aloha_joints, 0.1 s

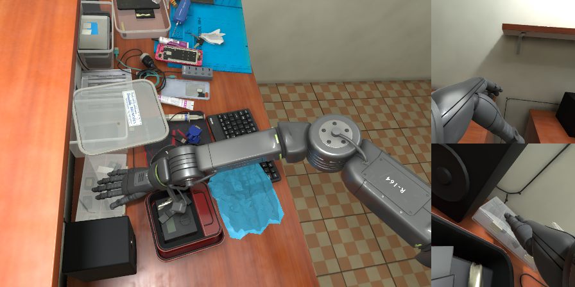R joints 72 69 -92 69 -100 28 -166, 591 -516 10, 9 -2 -100, 99 -11 10, 27, tips 47 88 62, 23 122 78, 4 133 80, -15 123 79, -34 103 71. L joints 119 25 -109 136 37 -77 163, 457 -36 256, 40 -63 -66, -90 -41 -16, 81, tips 13 10 103, 18 -89 104, 3 -89 105, -11 -90 102, -24 -88 86. Torso joints 611. Camera 548 -256 725, -22 -47 -85, -97 17 16
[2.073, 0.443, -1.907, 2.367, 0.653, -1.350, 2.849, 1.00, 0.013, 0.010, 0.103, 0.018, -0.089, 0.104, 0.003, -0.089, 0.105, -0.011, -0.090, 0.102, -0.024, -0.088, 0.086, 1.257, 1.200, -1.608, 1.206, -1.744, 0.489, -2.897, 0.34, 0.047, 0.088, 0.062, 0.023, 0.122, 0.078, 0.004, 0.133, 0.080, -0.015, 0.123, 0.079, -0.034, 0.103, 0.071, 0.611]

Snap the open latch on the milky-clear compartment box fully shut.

[2.073, 0.441, -1.907, 2.364, 0.655, -1.349, 2.847, 1.00, 0.013, 0.010, 0.103, 0.018, -0.089, 0.104, 0.003, -0.090, 0.105, -0.011, -0.090, 0.102, -0.024, -0.088, 0.086, 1.242, 1.230, -1.605, 1.232, -1.692, 0.491, -2.955, 0.15, 0.047, 0.088, 0.062, 0.022, 0.121, 0.080, 0.004, 0.123, 0.092, -0.015, 0.120, 0.084, -0.033, 0.103, 0.071, 0.611]
